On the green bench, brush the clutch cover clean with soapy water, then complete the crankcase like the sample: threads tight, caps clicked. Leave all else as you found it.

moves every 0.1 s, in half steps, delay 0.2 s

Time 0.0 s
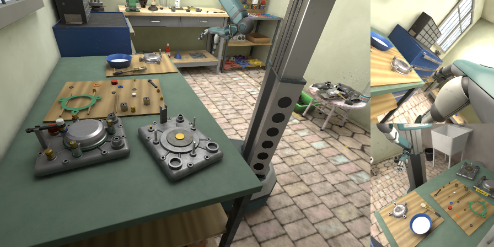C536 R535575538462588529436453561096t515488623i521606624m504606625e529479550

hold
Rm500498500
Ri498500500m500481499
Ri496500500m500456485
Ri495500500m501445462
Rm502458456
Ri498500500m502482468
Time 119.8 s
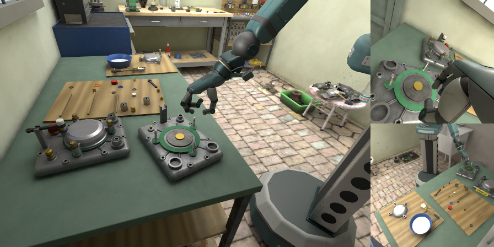C536 R515586378498598481400497498013t517527606i517567607m506543574e605474408

hold
R505500515
R509498535502502501500
R513496564504506501500
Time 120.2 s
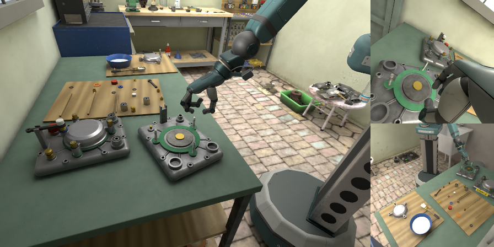C536 R515586379498598481400497499013t517527606i517567607m506543574e605473408

R517494589504508501500
R520494603506510500500
R521494607506510500500
R521496607506510500500
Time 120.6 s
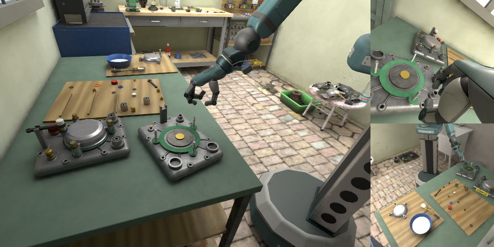C536 R518586393496599484400496503013t517527606i517567607m506543574e605469413

R520494609506510500500
R521494612507510498500
R522494610507512498500
R520496609506512500500
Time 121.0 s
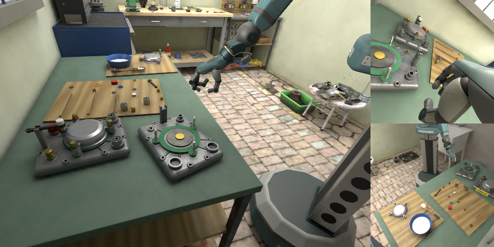C536 R522584415495599488401496510013t517527606i517567607m506543574e607464423

R522494610506512500500
R526494609507512498500
R533494608507512498500
R544494603507512498500
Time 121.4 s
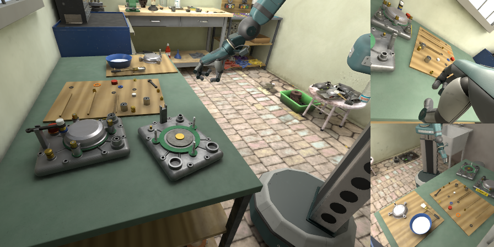C536 R527584437494600493402496519013t517527606i517567607m506543574e609461433

R554494598507512498500
R562494594507510498500
R567494592508510496500
R567494592508512496500
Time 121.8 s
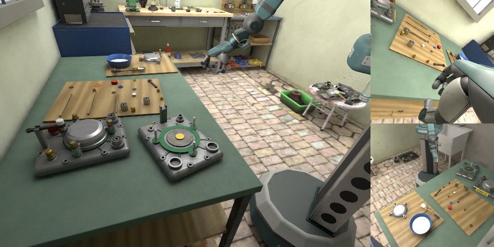C536 R536582457495600498404496527013t517527606i517567607m506543574e613457443

R567494590506512496500
R567494590508512496500
R567494590508514496500
R569494591506514496500
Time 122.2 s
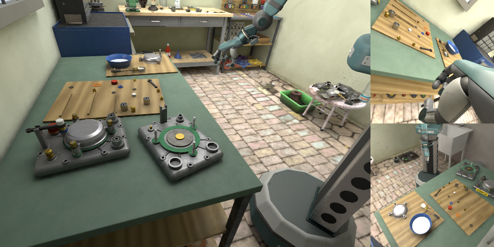C536 R550581475497600503406496534013t517527606i517567607m506543574e619453451

R571494587506514496500
R577494581508514496500
R586494575508512496500
R593494565506512494500
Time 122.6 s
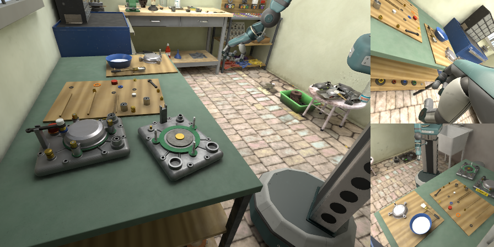C536 R564580493500600508410497543013t517527606i517567607m506543574e625450459

R596492558506512494500
R600492553506512494500
R601492551506514494500
R601494551505514493500
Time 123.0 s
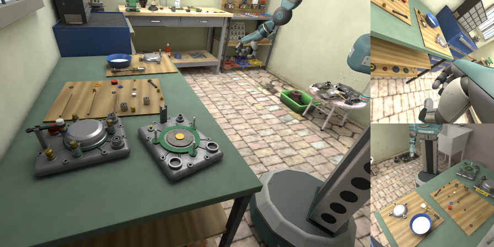C536 R583578505504599512414497551013t517527606i517567607m506543574e634446465

R601494551505514493500
R599494550505516493500
R594494547505514493500
R574496537504512495500
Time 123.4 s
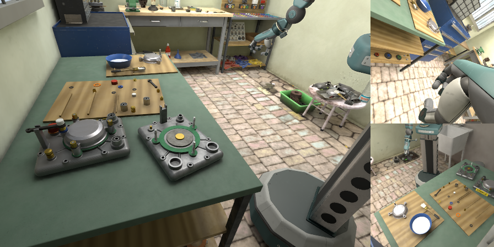C536 R604577515510598515419499559013t517527606i517567607m506543574e643443469

R550496526503508497500
R527498514
hold
hold
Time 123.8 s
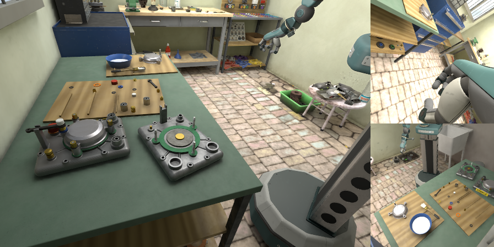C536 R617576521513598516424500565013t517527606i517567607m506543574e650441472

hold
hold
B504500501
B511500504
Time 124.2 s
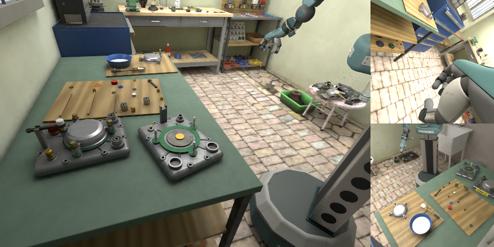C536 R617576522514598516424500565013t517527606i517567607m506543574e651441473

B519500507
B527500510
B534500513
B541501516
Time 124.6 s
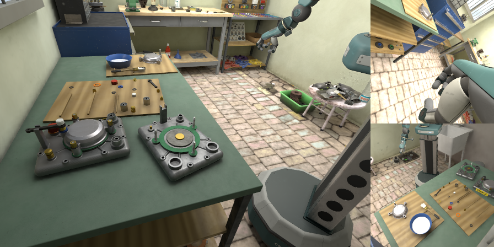C536 R612576524514598517423500564013t517527606i517567607m506543574e647441475

B548501518
B554501519
B560501520
B564501523
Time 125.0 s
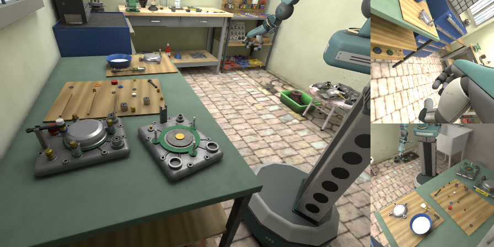C536 R594576532513598517420500561013t517527606i517567607m506543574e632441483

B569502524
B571502525
B574502525
B575502525
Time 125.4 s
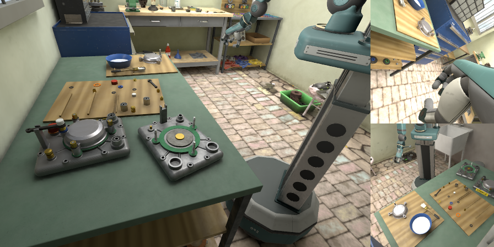C536 R565576542512598518416500555013t517527606i517567607m506543574e608441496

B576502526
R498500499 B575502525
B574502525
B572502525
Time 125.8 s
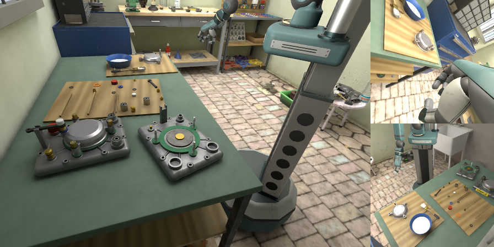C536 R532576551510598519413500549013t517527606i517567607m506543574e578441508

B569502524
B565501522
B560501520
R502500501500500500500 B555501519
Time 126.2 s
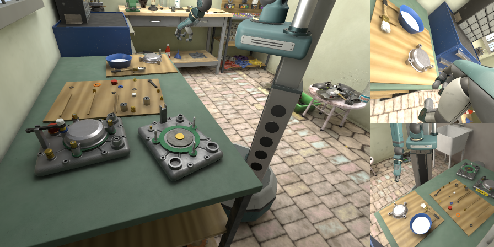C536 R499576558509598519409500542013t517527606i517567607m506543574e549441518

B549501518
B543501515
B536501512
B529501510
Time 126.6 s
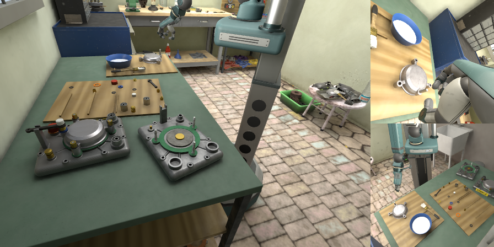C536 R475576561508598520407500537013t517527606i517567607m506543574e525441525

R503498499 B521500506
B513500503
hold
hold
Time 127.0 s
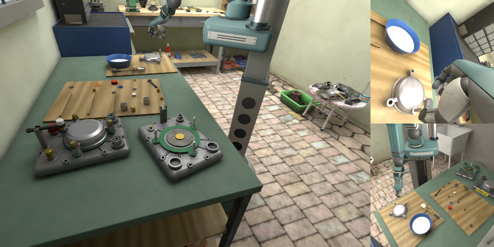C536 R463576563508598520406500535013t517527606i517567607m506543574e512441528

B500500500
Rt500498502i500503502m500500501
Rt500486512i499515506m500503512
Rt500465515i497541507m498529536
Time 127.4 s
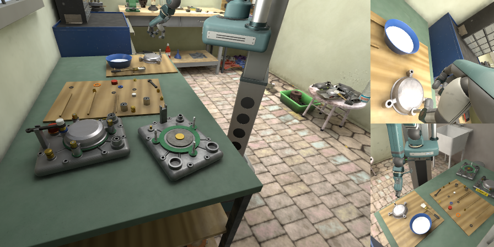C536 R463576563507598520406500535013t517527607i517567608m506543574e511441528

Rt497447502i502547502m498560538
Rt496452490i505544493m499574522
Rt497470486i506526491m500562499
Rt500488491
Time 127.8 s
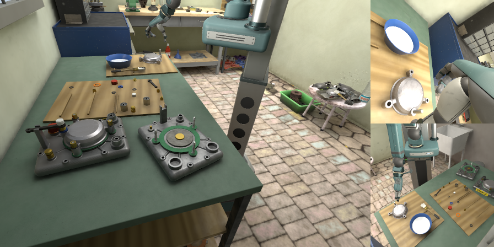C536 R463576563507598520406500535096t516485620i517611615m504583615e511441528

Rt501496495
Rt501499499i500500501m500502500
R498504506t500505504i500495504m500495504
R493510512500502500500t500504504
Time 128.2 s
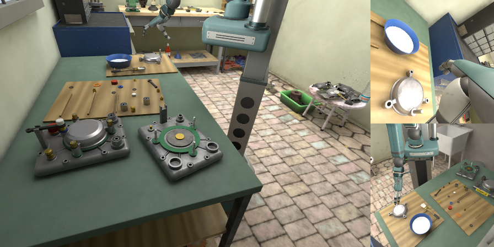C536 R463576563507598520406500535096t515464607i521629607m504629609e511441528

R486524527500504500500t500505504i500494504m500495504
R478538543500506500500t500503503i500496504m500496504
R472546554500506500500i500497503
R471548556500506500500t500502502i500498502
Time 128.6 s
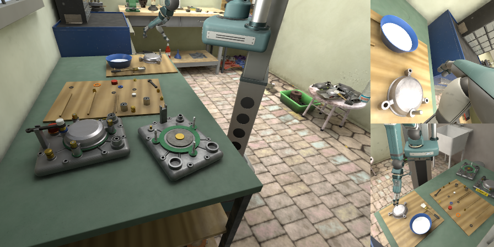C536 R461580567508598520407500537096t515469611i521623612m504624614e509443530

R477540545t500500499
R486530527502502501500t500502501i500496502m500498501
R493518512t500499500i500499501m500499500
Rt500502501i500497501m500498500
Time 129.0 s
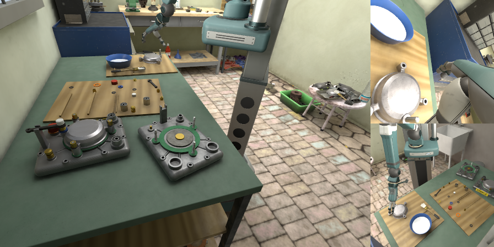C536 R455589577509598520408500540096t515471613i521621614m504622616e503453538

Rt500505502i500496501m500498500
Rt500501500i500502499m500501499
Rt499500500i500503499m500501500
R498506495t500499499
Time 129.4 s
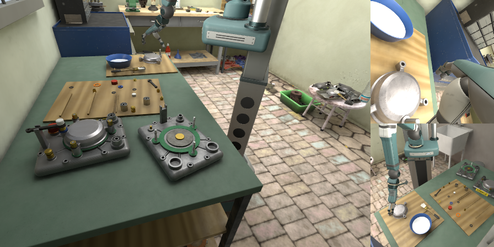C536 R455590578509598520408500540096t515475615i521617616m504619616e502455539

R497514486499498502500t500500501
R493526478501496503500t500499500
R491538473501494503500
R490544475501494503500
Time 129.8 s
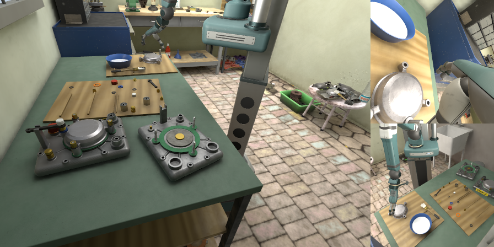C536 R455592576508598520408499539096t515475615i521620615m504620616e501456539

R493542485
R498538493
R501538498
R498534499
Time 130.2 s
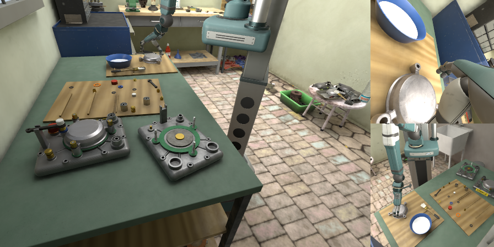C536 R453601572506598521407498537096t515473615i521620615m504620616e496463540

R498530499
R500520500
hold
hold
